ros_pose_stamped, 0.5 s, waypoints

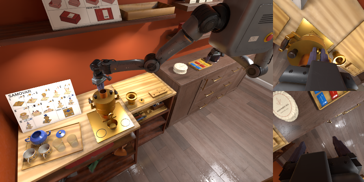R 367 -270 1068, 16 -1 -99, -7 -100 0, 94. L 265 780 1022, 0 -1 -100, 67 -74 1, 17. Base. Camera -565 763 1732, 71 -22 -67, -28 -96 3
right_pose: {position: {x: 0.3674, y: -0.2696, z: 1.0682}, orientation: {x: 0.996, y: -0.033, z: 0.079, w: 0.001}}
right_gripper: {position: 0.0940}
left_pose: {position: {x: 0.2650, y: 0.7795, z: 1.0219}, orientation: {x: 0.933, y: 0.361, z: 0.000, w: 0.003}}
left_gripper: {position: 0.0168}
base: {forward: 0.0000, left: 0.0000, turn_left: 0.000}

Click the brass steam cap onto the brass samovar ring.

right_pose: {position: {x: 0.3674, y: -0.2698, z: 1.0683}, orientation: {x: 0.996, y: -0.033, z: 0.079, w: 0.001}}
left_pose: {position: {x: 0.2651, y: 0.7793, z: 1.0127}, orientation: {x: 0.933, y: 0.361, z: 0.000, w: 0.004}}
left_gripper: {position: 0.0083}
base: {forward: 0.0000, left: -0.0001, turn_left: 0.000}
